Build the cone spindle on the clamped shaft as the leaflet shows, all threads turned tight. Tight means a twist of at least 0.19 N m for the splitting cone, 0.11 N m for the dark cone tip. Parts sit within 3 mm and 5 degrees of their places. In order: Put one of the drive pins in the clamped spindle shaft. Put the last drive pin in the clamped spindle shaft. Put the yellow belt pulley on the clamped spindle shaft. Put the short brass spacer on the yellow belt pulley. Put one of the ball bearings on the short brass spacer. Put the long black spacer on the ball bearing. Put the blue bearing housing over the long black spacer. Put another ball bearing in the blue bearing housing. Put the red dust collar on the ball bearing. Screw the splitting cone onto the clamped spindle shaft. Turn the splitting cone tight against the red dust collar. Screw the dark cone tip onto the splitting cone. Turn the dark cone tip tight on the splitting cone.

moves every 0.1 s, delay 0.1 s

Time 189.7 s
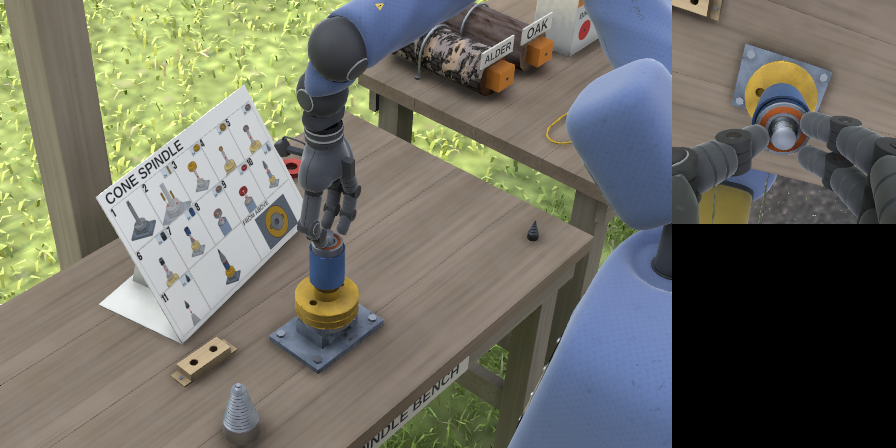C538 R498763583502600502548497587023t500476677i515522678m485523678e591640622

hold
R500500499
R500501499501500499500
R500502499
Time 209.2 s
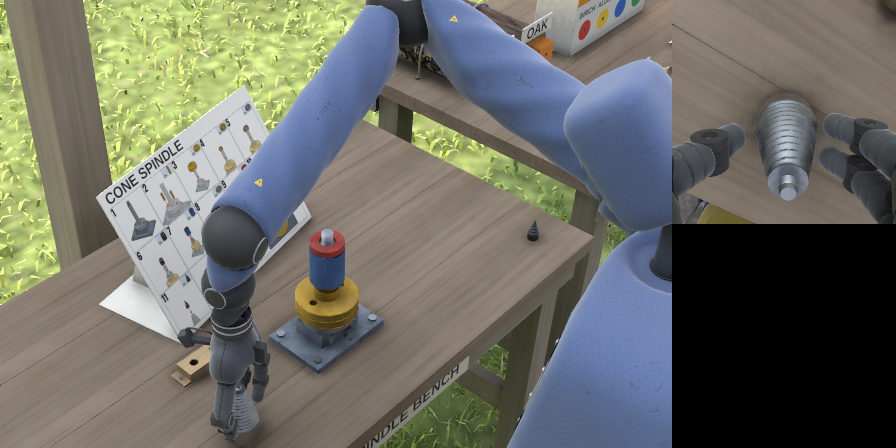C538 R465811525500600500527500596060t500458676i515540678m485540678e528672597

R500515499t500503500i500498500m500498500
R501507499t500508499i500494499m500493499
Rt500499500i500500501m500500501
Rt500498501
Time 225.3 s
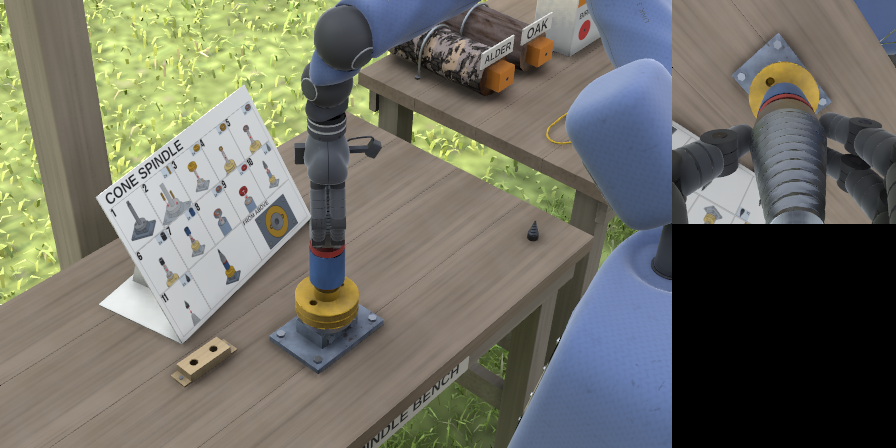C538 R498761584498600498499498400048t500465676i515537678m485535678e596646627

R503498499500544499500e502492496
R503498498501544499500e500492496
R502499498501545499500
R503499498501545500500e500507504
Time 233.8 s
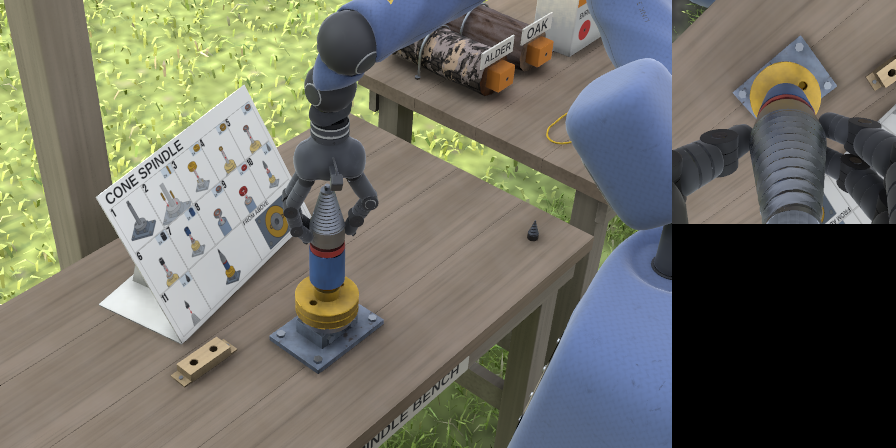C538 R499762583498600501400498507048t500465676i515536678m485535678e596646627

R501499497500524499500t500499500i500502500m500502500
R501499498500511499500t500498500i500503500m500503500
R500499498t500496500i500503500m500503500
Ri500503500m500503500
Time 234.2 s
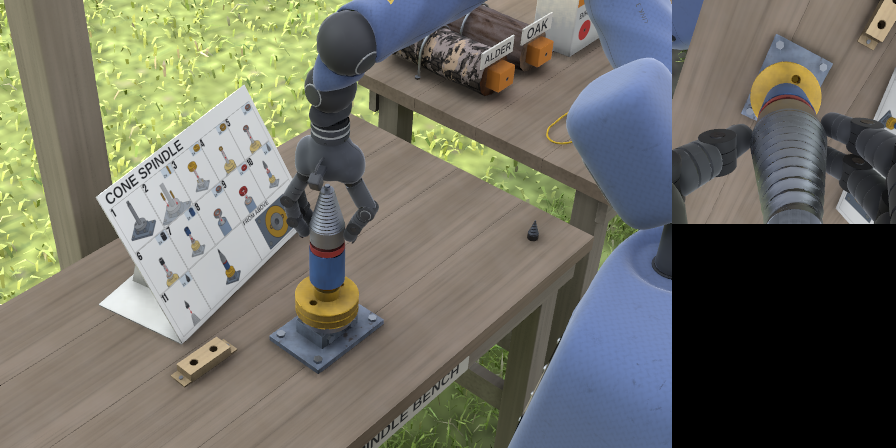C538 R499762583499600501406499535053t500463676i515540679m485538678e595647628

hold
R500499499500494500500t500498500i500500499
R500499499500483500500t500498500e501498499
R500498499500470500500
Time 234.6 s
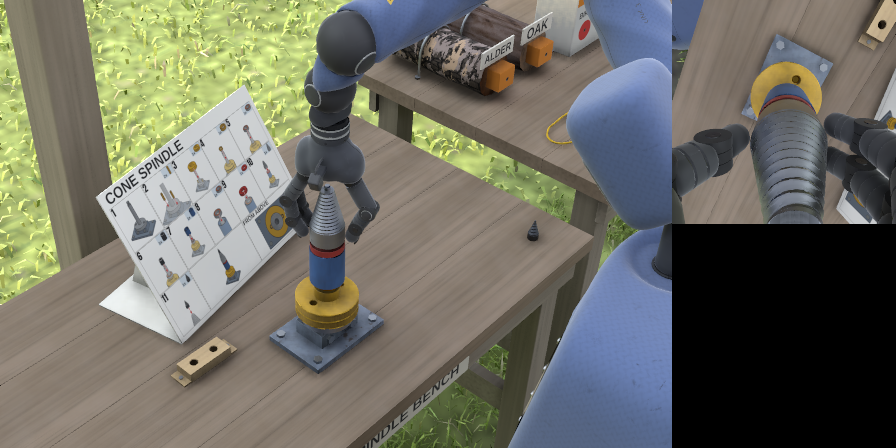C538 R499762583499600501404499529058t500460676i515541678m485540678e595646627

R500498499500461500500e502495498
R500499500500457500500t500499500
R499499500500455500500e502494497
R499499500500455500500
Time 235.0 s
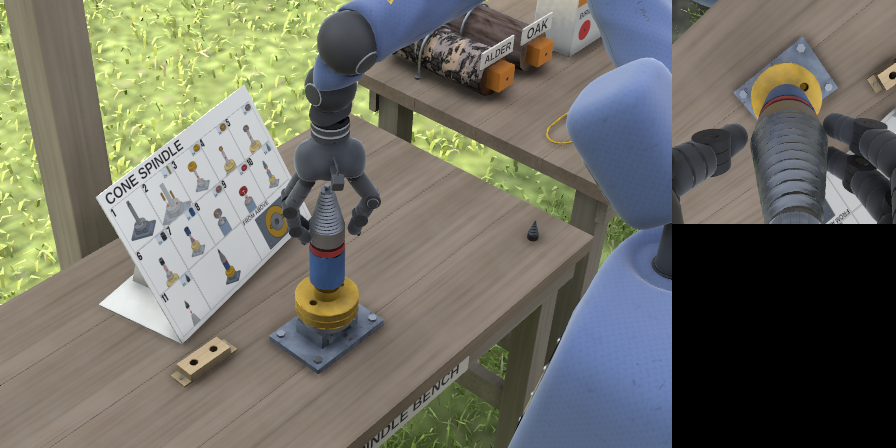C538 R499762583499600501402499481059t500459676i515541678m485541678e595644626

R499498500500455500500e502494497
R499498499499455500500
R499498499499455500500e501494496
R499499499500456500500
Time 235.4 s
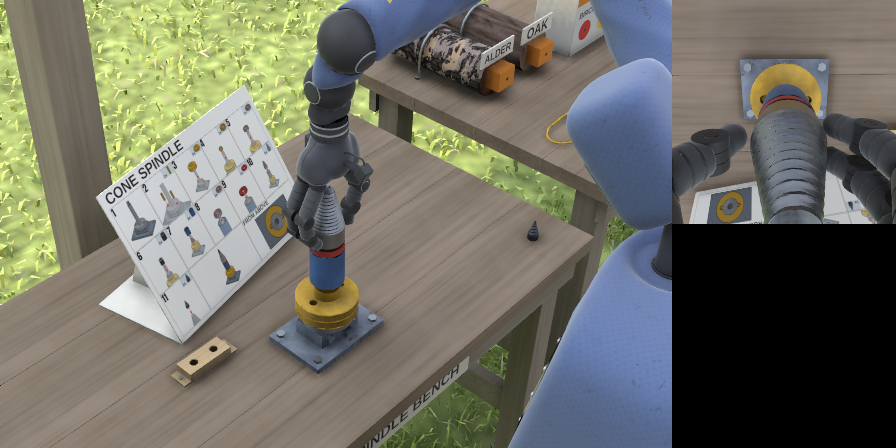C538 R499762584499600499433499425060t500458676i515541678m485541678e596641624

R498498498500456501500e499492495
R499499498500455501500
R499499498500455500500e498493495
R499499498500455500500
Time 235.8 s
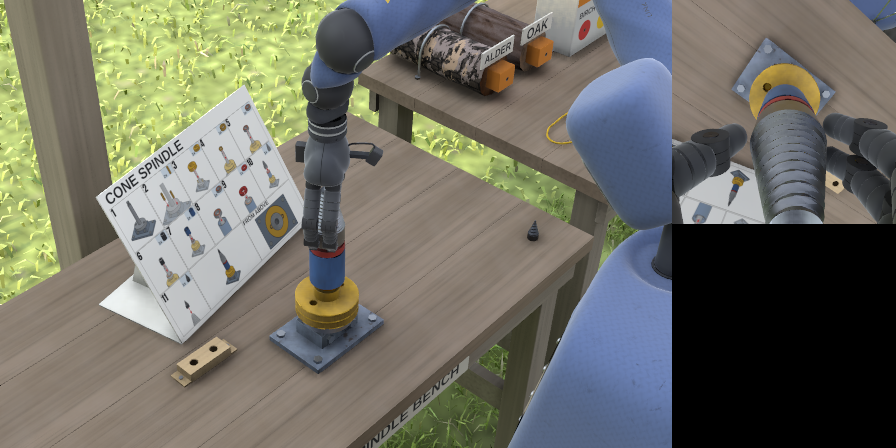C538 R498762584499600499501499400060t500458676i515541678m485541678e595637621

R498498498500456500500e497492493
R499498498499455500500
R499499497499455500500e497490492
R500499498500455500500
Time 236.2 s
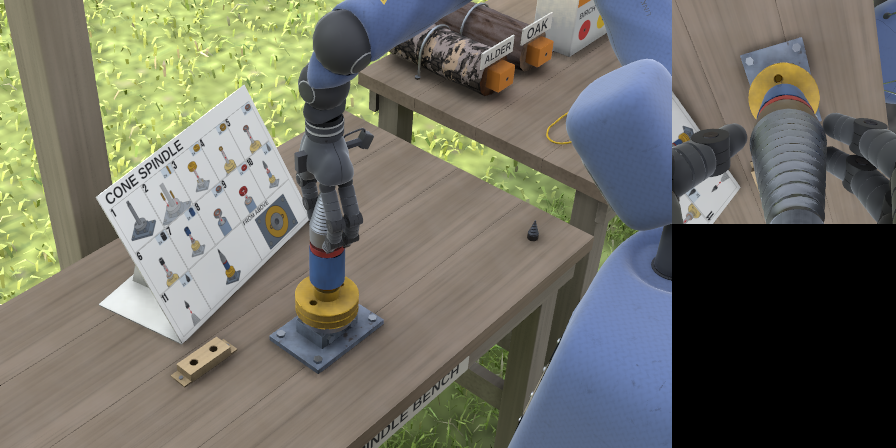C538 R498762583500600498554498416060t500458676i515541678m485541678e594634619

R500498497500455501500
R500499497500455501500e497492493
R500499497500456500500
R500498497500456500500e497500500
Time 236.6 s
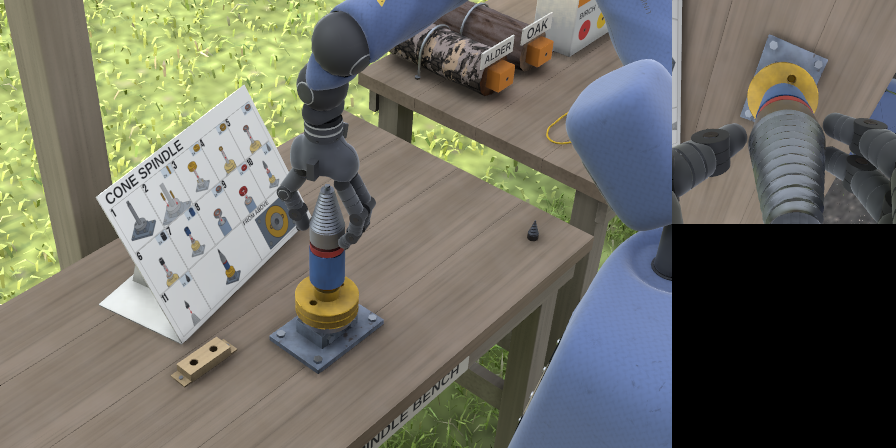C538 R498762583501600499597499474060t500458676i515541678m485541678e592628614

R500499497499455500500e500507506
R501499498499454500500
R501499498500456500500
R501498497500456501500
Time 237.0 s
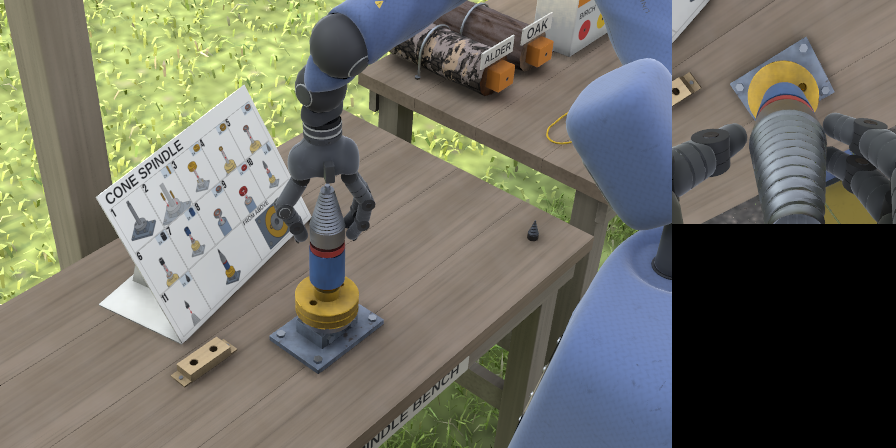C538 R498762583502600499595498531060t500458676i515541678m485541678e592629614

R501498498500455501500e502506505
R501498499500455500500
R502500499499455500500
R501499498499458500500t500505500i500495500m500495500
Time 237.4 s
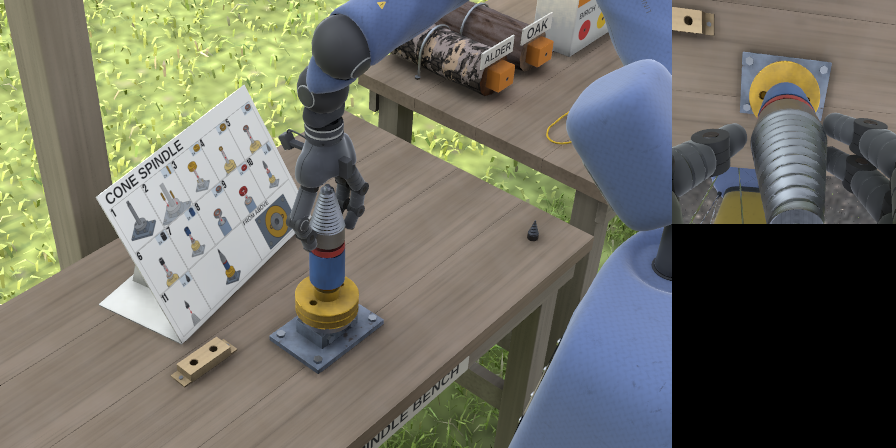C538 R498762582501600501557499582060t500458676i515541678m485541678e592628614

R501499498500465500500
R501498498500476500500t500505500i500495500m500495500e500503502
R500498498500489500500t500505500i500501500m500495500
Rt500504499i500496499m500496499
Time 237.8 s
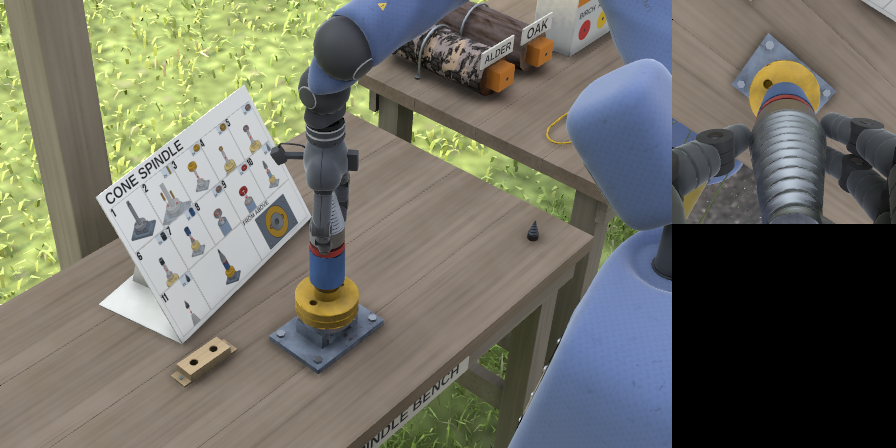C538 R499762582501600501509499600052t500463676i515539678m485537678e592627613

Rt500513497i500488498m500489498
Rt500522493i500481496m500483495
R500499498500506500500t500523493i500480496m500481495
R499499498500517500500t500524492i500479495m500480494
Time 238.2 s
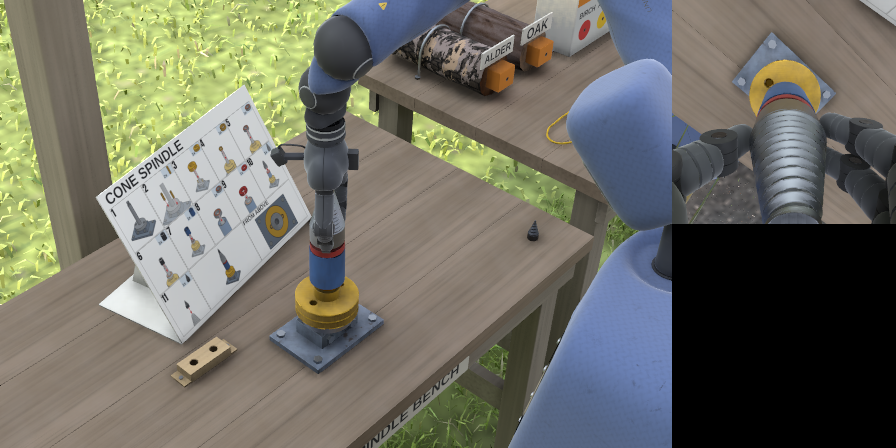C538 R499762582501600501511499599048t500465676i515537678m485535678e592627613

R499498499501529500500
R499498499501539500500
R498498499500544500500m500480495e500511509
R498498499500545500500
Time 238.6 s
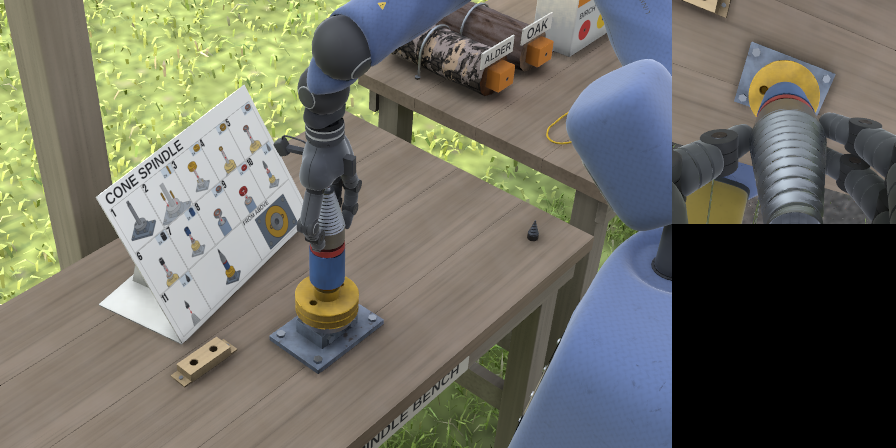C538 R498762582501600501551499586048t500465676i515537678m485535678e592630616

R498498499501545500500
R499498500501545499500
R499499500501545499500e500511508
R499499500501545500500
